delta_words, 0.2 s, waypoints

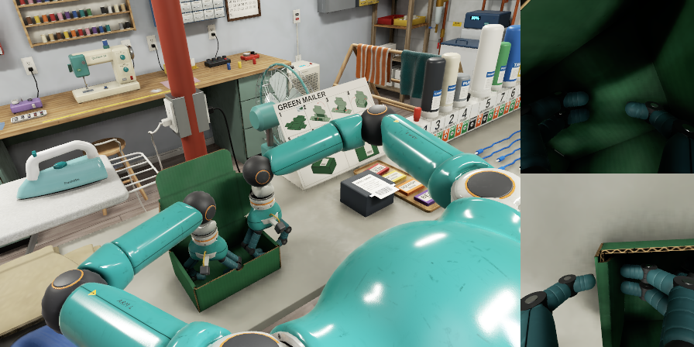R -35 645 721, 3 100 -5, -84 0 -55, 28, tips 0 -22 129, 12 23 131, -12 23 131. L -176 674 668, -2 100 9, -100 -2 2, 41, tips 0 30 128, 12 -29 127, -12 -28 129. Base. Camera 674, -5 49 87, 100 9 0

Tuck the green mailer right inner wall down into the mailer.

R right 2 down 10 near 2 tipaway 0 open 1t500500500i500500500m500500500 L left 1 down 7 near 1 tipaway 0 open 3t500501501i500498503m500499501 B500500500
